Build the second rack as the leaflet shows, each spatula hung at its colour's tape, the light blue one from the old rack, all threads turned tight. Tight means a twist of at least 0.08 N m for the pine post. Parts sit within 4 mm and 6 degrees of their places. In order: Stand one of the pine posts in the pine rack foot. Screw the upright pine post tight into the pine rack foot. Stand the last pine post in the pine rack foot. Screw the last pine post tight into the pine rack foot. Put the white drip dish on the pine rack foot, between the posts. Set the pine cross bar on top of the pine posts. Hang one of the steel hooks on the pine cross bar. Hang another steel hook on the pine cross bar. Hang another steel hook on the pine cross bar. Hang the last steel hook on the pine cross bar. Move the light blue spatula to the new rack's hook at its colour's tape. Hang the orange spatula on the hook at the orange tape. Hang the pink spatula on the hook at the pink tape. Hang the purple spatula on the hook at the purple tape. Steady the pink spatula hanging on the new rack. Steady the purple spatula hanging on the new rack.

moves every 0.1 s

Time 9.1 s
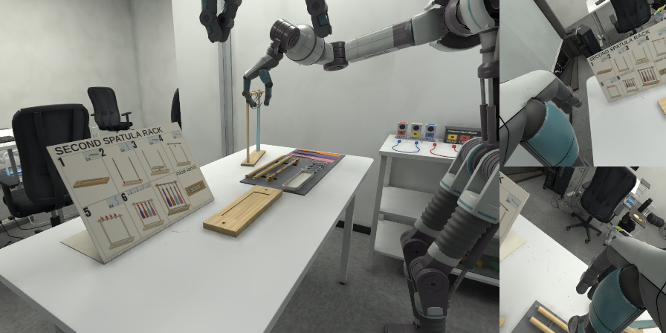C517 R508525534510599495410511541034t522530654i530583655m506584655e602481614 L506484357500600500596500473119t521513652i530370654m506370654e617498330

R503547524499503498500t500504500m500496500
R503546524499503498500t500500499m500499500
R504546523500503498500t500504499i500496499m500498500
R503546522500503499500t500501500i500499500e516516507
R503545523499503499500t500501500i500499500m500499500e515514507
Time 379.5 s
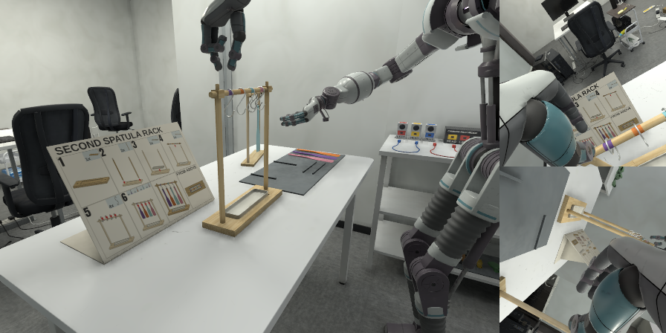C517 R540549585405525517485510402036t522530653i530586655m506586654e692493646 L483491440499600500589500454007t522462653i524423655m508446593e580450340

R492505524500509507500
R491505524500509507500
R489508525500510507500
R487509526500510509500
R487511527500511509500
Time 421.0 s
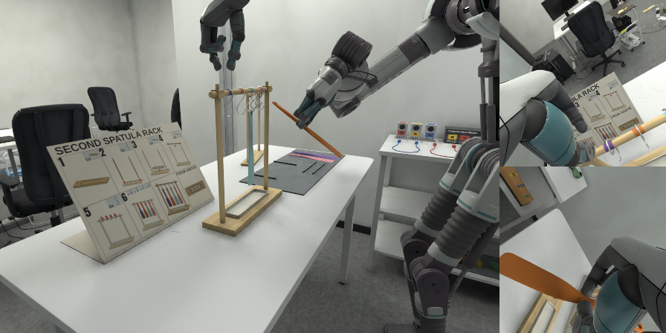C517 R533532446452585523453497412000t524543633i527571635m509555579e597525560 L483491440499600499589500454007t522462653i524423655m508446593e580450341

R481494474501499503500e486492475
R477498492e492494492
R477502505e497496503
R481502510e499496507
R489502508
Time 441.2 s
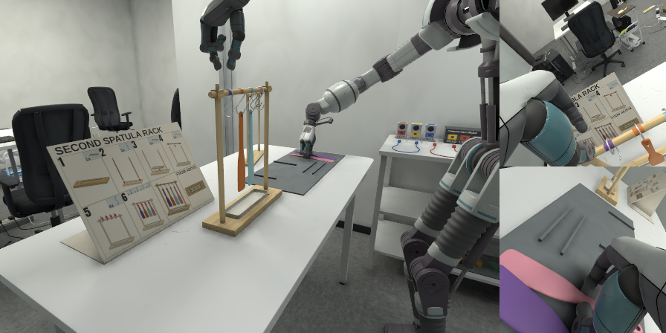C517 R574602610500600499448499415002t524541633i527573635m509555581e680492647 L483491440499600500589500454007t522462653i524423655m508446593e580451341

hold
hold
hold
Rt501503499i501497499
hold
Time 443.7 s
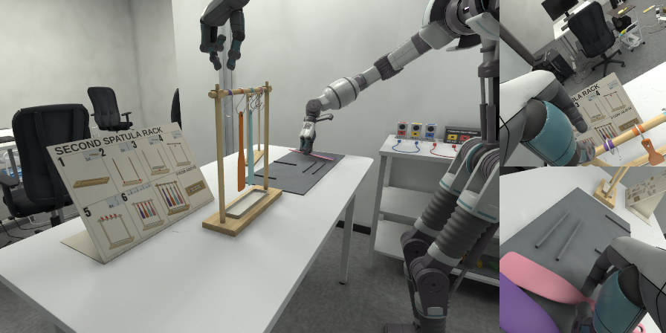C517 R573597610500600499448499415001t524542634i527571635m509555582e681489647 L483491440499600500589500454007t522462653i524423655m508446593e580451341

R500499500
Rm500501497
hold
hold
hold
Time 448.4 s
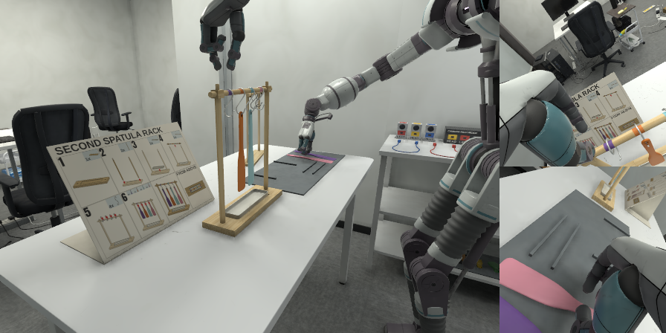C517 R571596607500600499448499415010t524536633i526580635m509554593e679490647 L483491440499600500589500454007t522462653i524423655m508446593e580451341

R500505501499499501500
R500506501
R500506501499499501500
R500505501
R501506501e497500500
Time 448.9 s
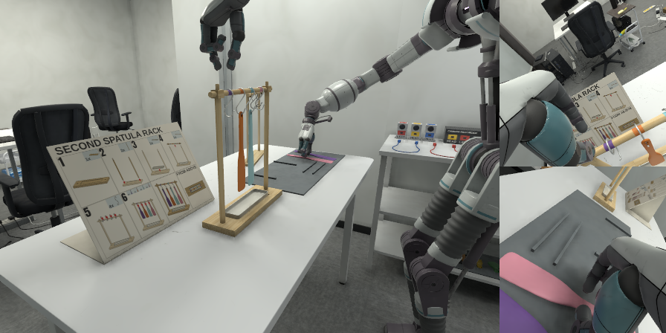C517 R571599607498600498449497414010t524536633i526580635m509554593e679492646 L483491440499600500589500454007t522462653i524423655m508446593e580451341

R500506501
R500505500
R500505500
R500506500
R500506500
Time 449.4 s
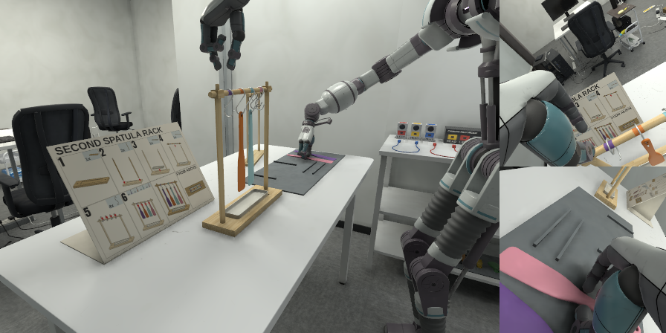C517 R571602607498600498449497414010t524536633i526580635m509554593e678493646 L483491440499600500589500454007t522462653i524423655m508446593e580451341

R500506499
R500500500
R501499500t500500501i500501501
R500500500
hold
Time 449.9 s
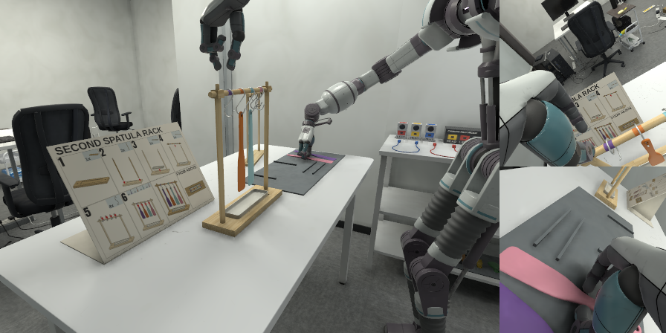C517 R571602607498600498449497414010t524536633i526580635m509554593e678493646 L483491440499600500589500454007t522462653i524423655m508446593e580451341

hold
hold
R500501500
R500502500
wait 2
Rt500503500i500497500
Rt500505500i500495500
R500501500
Ri501495500
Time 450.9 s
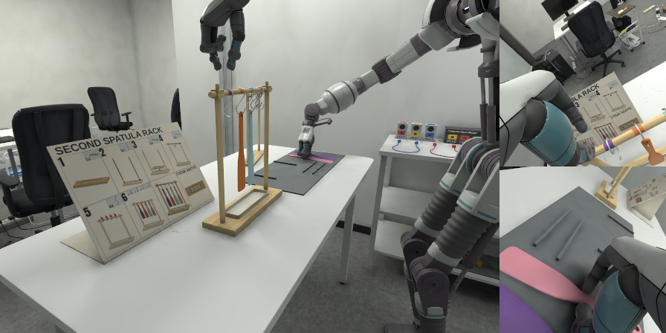C517 R571602607498600498449497414005t524540633i526576635m509554593e678493646 L483491440499600500589500454007t522462653i524423655m508446593e580451341

Rt500502500i501495500
Rt500499499i500499499
R501502500t500501499i500499499m500500497
Rt500501499m500499496
Rt500503499i500497499m500500496
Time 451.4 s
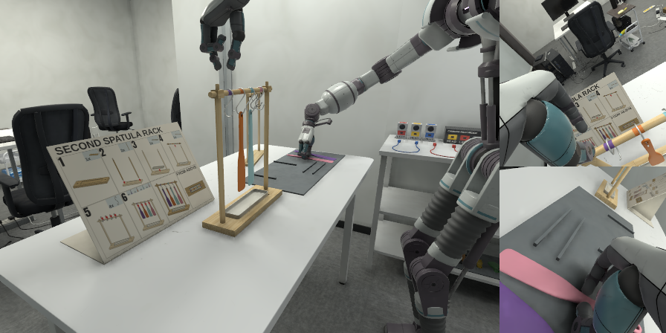C517 R571602607498600498449497414003t524541633i527574634m509554590e678493646 L483491440499600500589500454007t522462653i524423655m508446593e580451341

Rm500500496
Rm500500496
Ri500498500m500500496
Ri500498500m500500496
R500501500m500500496
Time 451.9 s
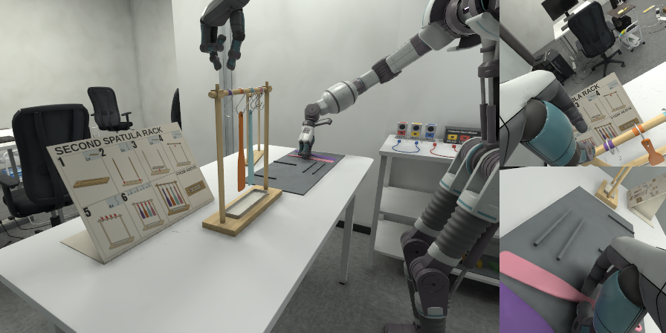C517 R571602607498600498449497414001t524542632i527572634m509554584e678493646 L483491440499600500589500454007t522462653i524423655m508446593e580451341

Rt500502500i500498500m500501497
hold
Rt500503500i500498500
Rt501503499
Ri501497499
R500502500
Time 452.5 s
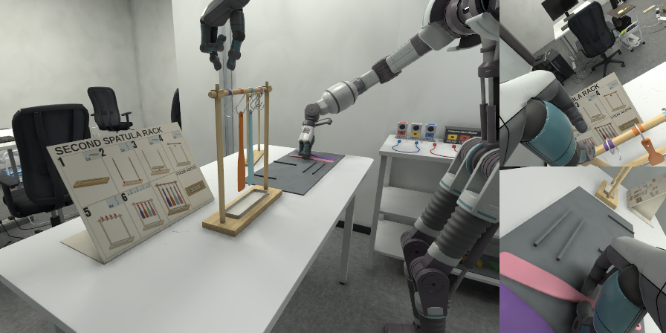C517 R571602607498600498449497414000t524543633i527572635m509555581e678493646 L483491440499600500589500454007t522462653i524423655m508446593e580451341

hold
R500500500t500505498i500495498
Rt501507498i501493498m500500499
hold
Rt501507497i501493497m500501498
R500498500
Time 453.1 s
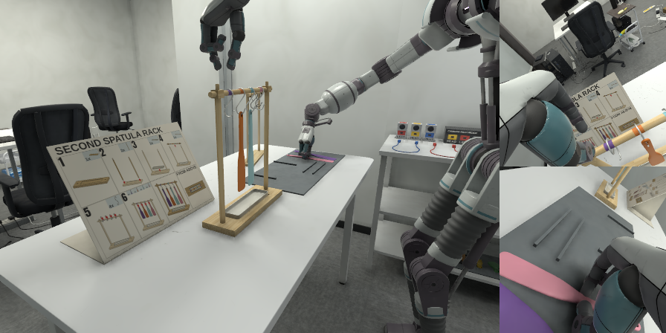C517 R571602607498600498449497414000t524543633i527571635m509556579e678493646 L483491440499600500589500454007t522462653i524423655m508446593e580451341

R500495500
R500493500
R500492500
R500492501
R500494501
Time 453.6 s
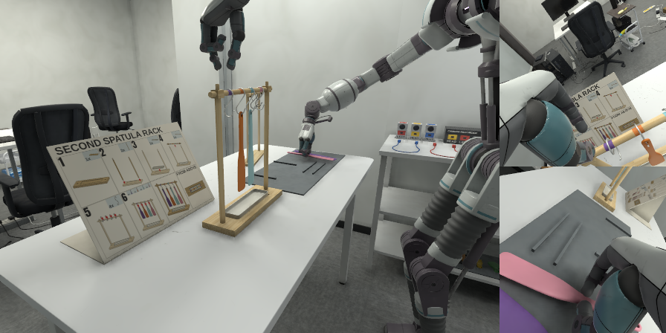C517 R571598607498600498449497414000t524543633i527571635m509556579e679492647 L483491440499600500589500454007t522462653i524423655m508446593e580451341

R500496500
hold
hold
hold
R500490500
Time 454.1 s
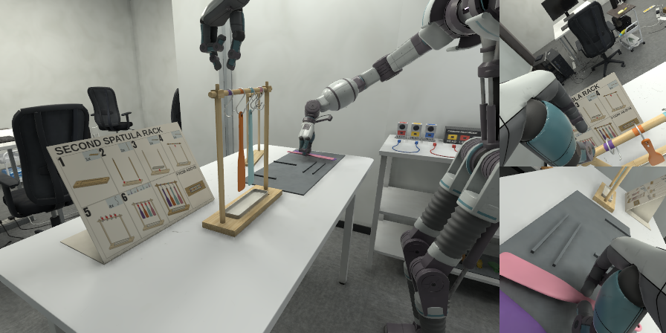C517 R571597607498600498449497414000t524543633i527571635m509556579e679491647 L483491440499600500589500454007t522462653i524423655m508446593e580451341

R499479499
R498468494
R498465485500500501500
R496469471501500503500
R494477457502500504500e497492502
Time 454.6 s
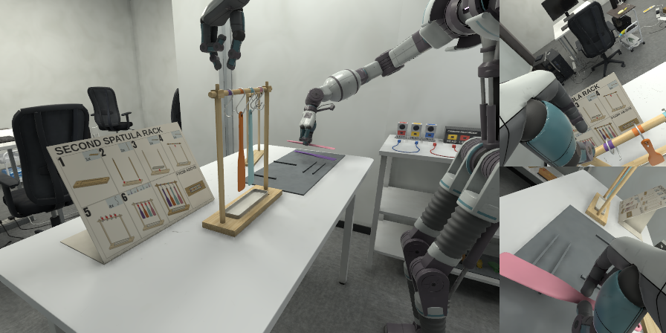C517 R570581598495600499449497414000t524543633i527571635m509556579e682485649 L483491440499600500589500454007t522462653i524423655m508446593e580451341

R492481451502500504500e492496501
R491481451502500505500
R492482451502500505500
R492480451502501505500
R493480450502501505500
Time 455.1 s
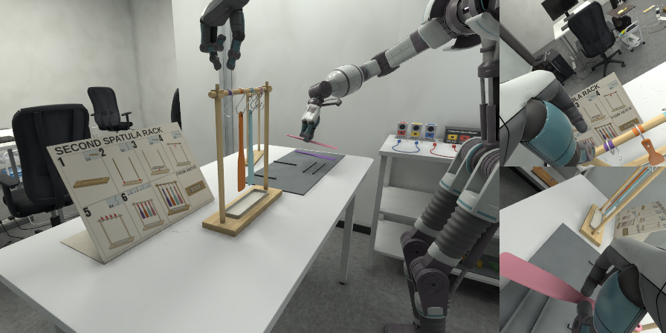C517 R565571571486599505449497414000t524543633i527571635m509556579e676486648 L483491440499600500589500454007t522462653i524423655m508446593e580451341

R493481450502500505500
R492481451502500505500
R492481451502500505500e476514491
R492481451502500506500e474516489
R492481451502500506500
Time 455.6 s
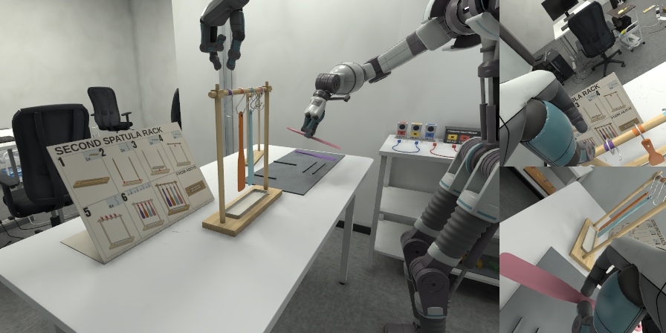C517 R560560545477597509449496414000t524543633i527571635m509556579e664493644 L483491440499600500589500454007t522462653i524423655m508446593e580450341

R493482451502500505500
R491480451502500505500
R491480451503500505500
R492481451503501505500
R492481451502501505500
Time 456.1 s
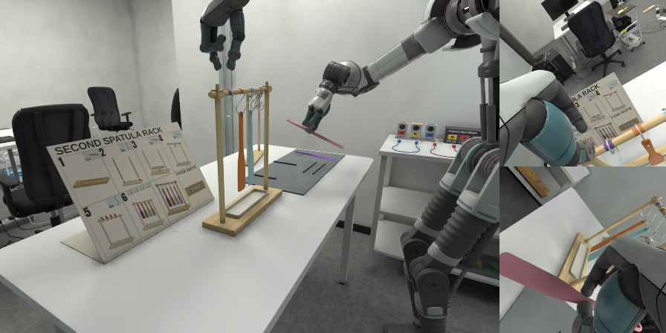C517 R555550518468594514448495415000t524543633i527571635m509556579e646506632 L483491440499600499589500454007t522462653i524423655m508446593e580451341

R493481451502500505500e458518468
R493481451503500506500e456516465
R492482451503500506500e457515461
R492482451503500505500e457513458
R492480451503501505500e458510455
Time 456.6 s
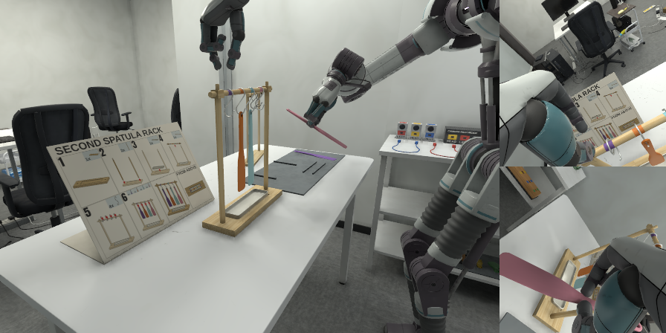C517 R550540492460590519448494415000t524543633i527571635m509556579e623515612 L483491440499600499589500454007t522462653i524423655m508446593e580451341

R492482450503501505500e459509453
R492481451502500505500e461505452
R492482453502500505500e464502453
R490484458502500505500
R485489473502500504500
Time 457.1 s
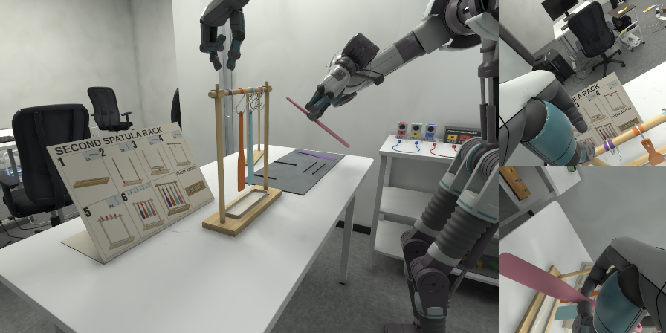C517 R545530467452585523448494415000t524543633i527571635m509556579e602517587 L483491440499600500589500454007t522462653i524423655m508446593e580451341

R479497491
R478501504500500501500
R481503509
R489502507
hold
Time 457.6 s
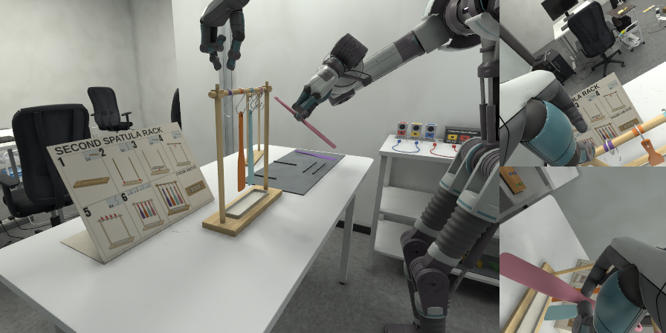C517 R536531469451584524448494415000t524543633i527571635m509556579e600515585 L483491441499600499589500454007t522462653i524423655m508446593e580451341

R500500500
hold
R499500500
R495501502501500500500
R490503504501500499500
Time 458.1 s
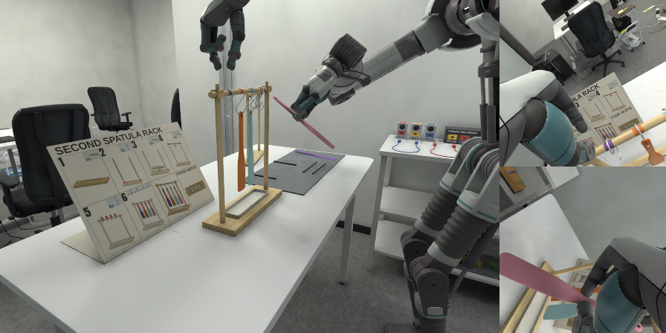C517 R535531469451584524448495415000t524543633i527571635m509556579e600515585 L483491440499600500589500454007t522462653i524423655m508446593e580451341

R488504504
R489503504501501499500
hold
R498500500
hold
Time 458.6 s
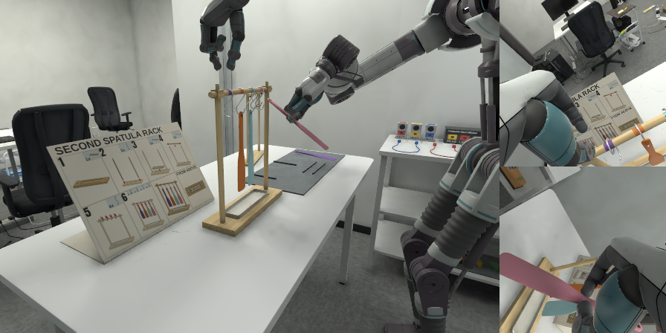C517 R531532471453584526447496415000t524543633i527571635m509556579e599514585 L483491440499600500589500454007t522462653i524423655m508446593e580451341

hold
R498500502498497501500
R496500504496495502500
R494501506496497501500
R494501505
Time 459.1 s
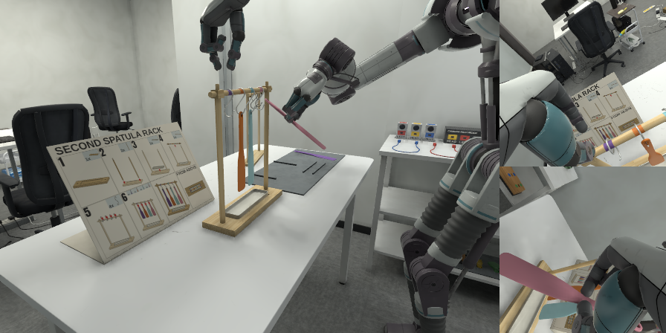C517 R529532472450585520451492413000t524543633i527571635m509556579e602515589 L483491440499600500589500454007t522462653i524423655m508446593e580451341

R494502503e500496504
R495503502
R496504502
R497506502
R497506502
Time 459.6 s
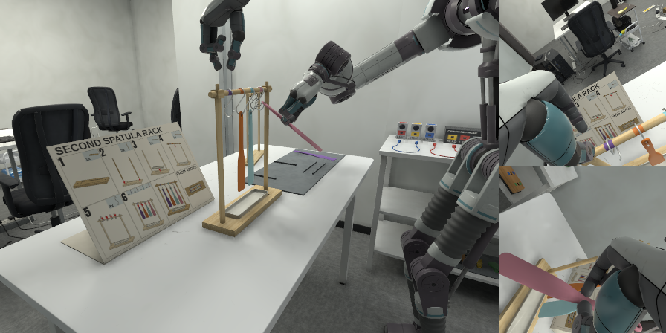C517 R527535473451585520451492413000t524543633i527571635m509556579e602514590 L483491440499600500589500454007t522462653i524423655m508446593e580451341

R498506502
R498506501
R497507501501499502500
R496509502503499506500
R495511503505500510500
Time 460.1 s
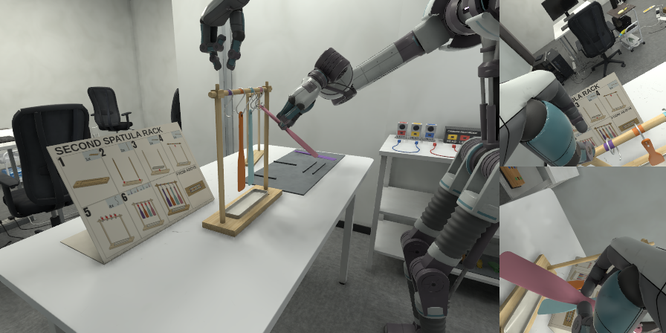C517 R525539474446581522452491413001t524542633i527572636m509556579e604516591 L483491440499600500589500454007t522462653i524423655m508446593e580451341

R495512503506500512500
R494511504507500512500t502507498i502491495
R493511504507500512500
R492510504507500512500
R493511504507500512500
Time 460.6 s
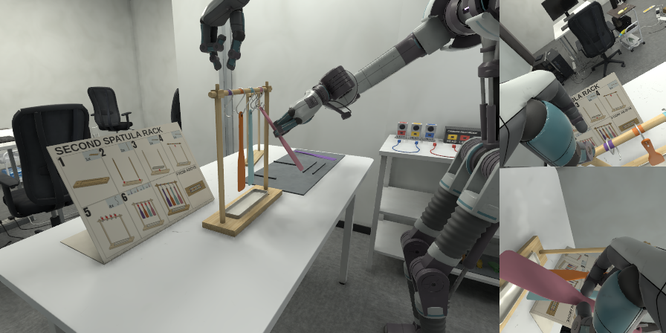C517 R520544477429564531454492412002t525541634i527571636m509556579e607521590 L483491440499600500589500454007t522462653i524423655m508446593e580451341

R492509504507500513500e506507500
R491509505507500513500e505506500
R491508505506500512500
R491508505506499512500
R490507505507499513500
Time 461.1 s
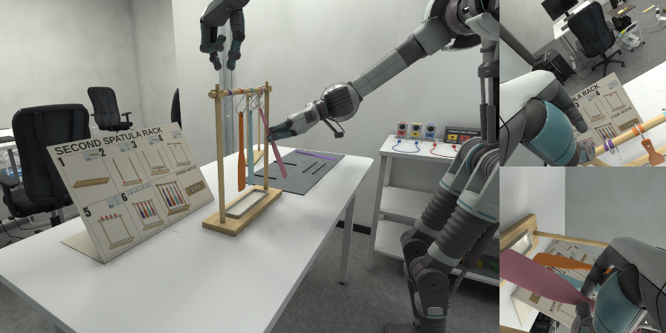C517 R514547480417541537456493411002t525541634i527572636m509556579e611525589 L483491440499600500589500454007t522462653i524423655m508446593e580451341

R490506506507500513500
R490505506507500512500
R489505506506500511500e503503499
R490504505505500510500
R495502503503500506500
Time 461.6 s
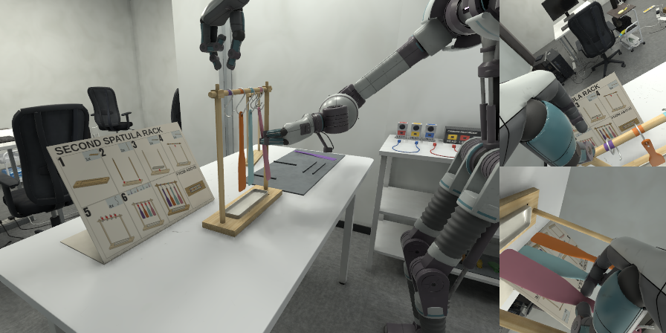C517 R509549483411519541457494410002t525541634i527572636m509556579e613528588 L483491440499600500589500454007t522462653i524423655m508446593e580451341

R499501501
R500500500
hold
hold
R500501500
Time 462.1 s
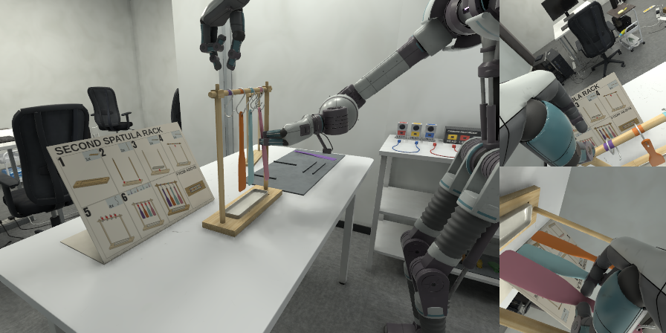C517 R509549483411519541457494410003t525541634i527572636m509556579e613528588 L483491440499600500589500454007t522462653i524423655m508446593e580451341

R500502500
R500503500
R500500500
hold
hold
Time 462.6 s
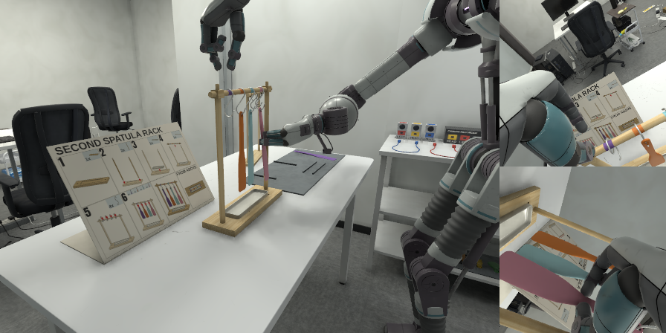C517 R509549483411519541457494410003t524541634i527572636m509556579e613528588 L483491440499600500589500454007t522462653i524423655m508446593e580451341

hold
hold
hold
hold
R500501500
R500503500
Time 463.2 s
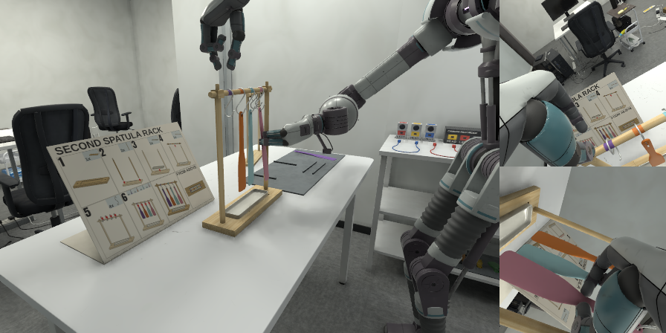C517 R509549483411519541457494410003t524541634i527572636m509556579e614528588 L483491440499600500589500454007t522462653i524423655m508446593e580451341

R500503500
R500500500
hold
Rt502509496i501492496
hold
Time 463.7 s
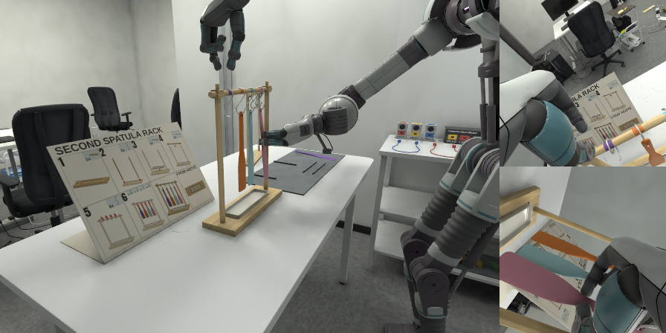C517 R509549483411519541457494410003t524541634i527572636m509556579e614528588 L483491440499600500589500454007t522462653i524423655m508446593e580451341

hold
hold
hold
R500501500
R500502500
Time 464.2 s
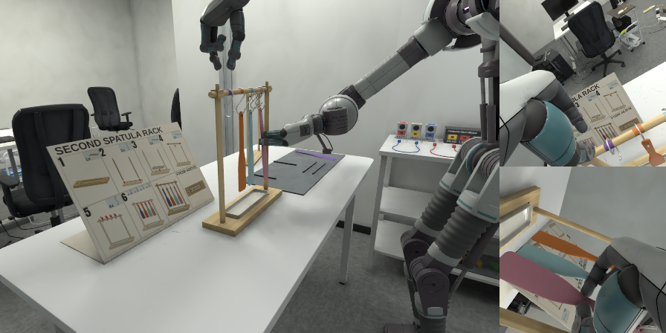C517 R509549483411519541457494410003t524541634i527572636m509556579e614528588 L483491440499600500589500454007t522462653i524423655m508446593e580451341

R500503500
R500500500
hold
hold
hold
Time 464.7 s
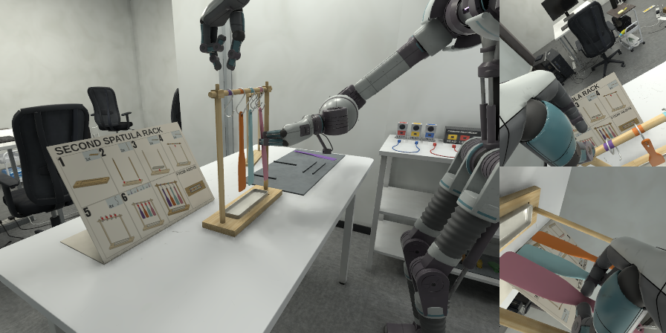C517 R509549483411519541457494410003t524541634i527572636m509556579e614528588 L483491440499600500589500454007t522462653i524423655m508446593e580451341

hold
hold
Rt501507497i501494497
Rt500502499i500498499
Rt500499500i500501500
hold
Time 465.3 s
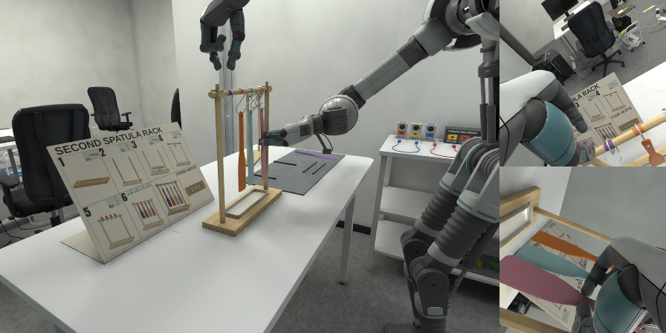C517 R509549483411519541457494410004t524540634i527573636m509556579e614528588 L483491440499600500589500454007t522462653i524423655m508446593e580451341

Rt500499500i500501500
Rt500499500i500501500
Rt500497500i499503500
Rt500494499i499507499m500499506 L500500500
Rt500493500i499509499m500500507
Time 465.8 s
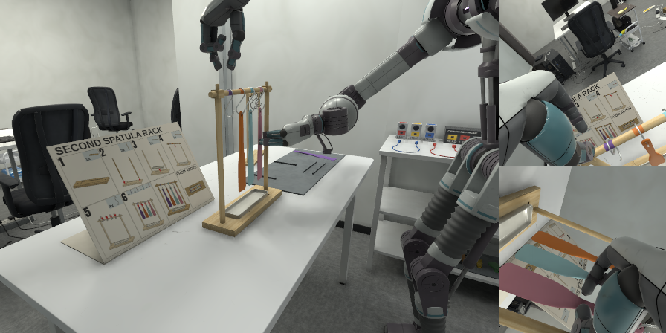C517 R509549483411519541457494410009t524537634i526577636m509556580e614528588 L483491440499600500589500454007t522462653i524423655m508446593e580451341

Rt500496500m500500507
Ri500503500m500500507
Rt501501499m500499506
Rm500499505
hold
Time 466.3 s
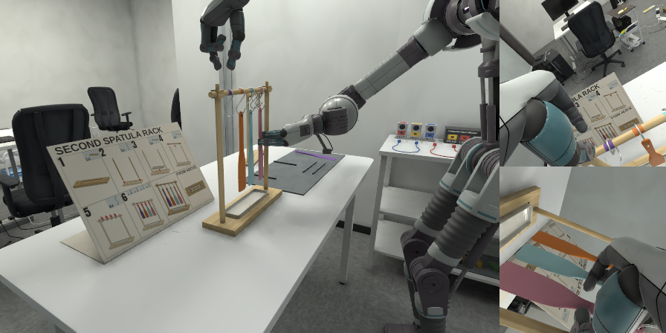C517 R509549483411519541457494410015t524534633i526583635m509555592e614528588 L483491440499600500589500454007t522462653i524423655m508446593e580451341

hold
R503499498
R507498497
R509498496
R509499496
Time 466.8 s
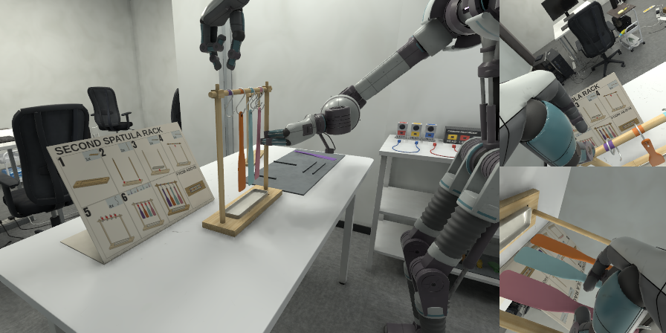C517 R511548482411519541457494410014t525534633i526583635m509554593e614529588 L483491440499600500589500454007t522462653i524423655m508446593e580451341

R508499496
R508499496
R505499498
hold
hold
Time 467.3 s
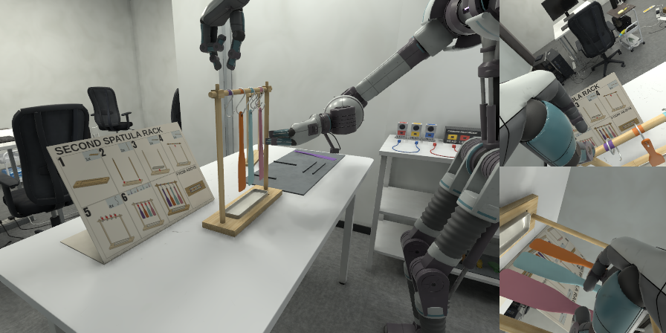C517 R514548480411519541457494410014t525534633i526583635m509554593e615530588 L483491440499600500589500454007t522462653i524423655m508446593e580451341

hold
hold
hold
hold
hold
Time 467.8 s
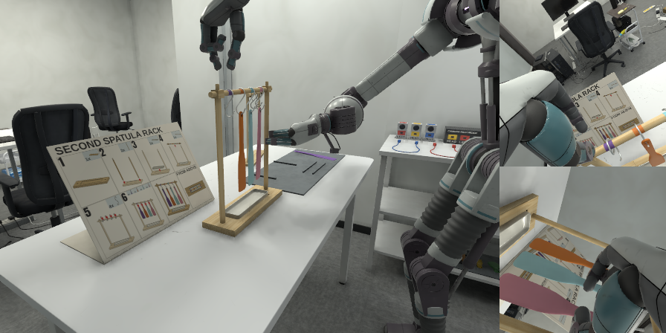C517 R514548480411519541457494410014t525534633i526583635m509554593e615530588 L483491440499600500589500454007t522462653i524423655m508446593e580451341

hold
hold
hold
R513497493t500501500i500498500
R527494490500500499500i500499500e504504498
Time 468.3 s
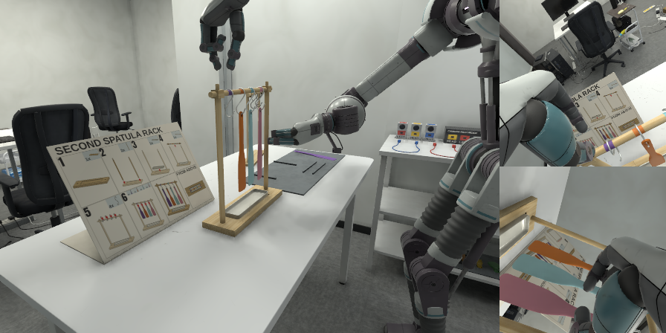C517 R518547479411519541457494410014t525534633i526582635m509554593e616531587 L483491440499600500589500454007t522462653i524423655m508446593e580451341

R534491502500502495500t500503499i500497499m500500498e506501507
R532490520499504491500t500502500i500498500m499500500e509496518
R525492536498505486500t500501500i500498500m500499500e512490528
R516494548497506484500t500499501i500500501m500500501e513484534
R512495553496507483500t499500500i500499500e514480537
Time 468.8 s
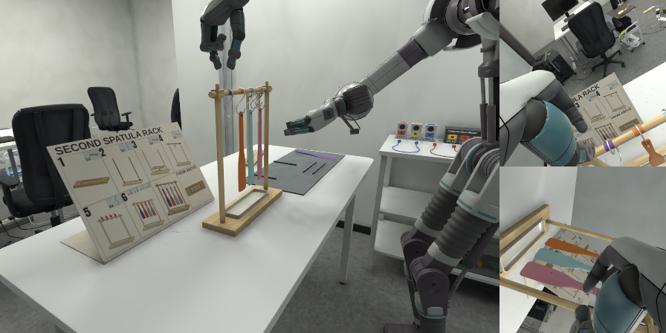C517 R532544495420539546450501413011t525536633i526580635m508554593e621527598 L483491440499600500589501454007t522462653i524423655m508446593e580450341

R513498553495508483500i500501500e516480537
R513499553495508483500e518479536
R514501553494507483500e521478536
R515502553493507484500e524477537
R515504553493508484500i500499500e527476536
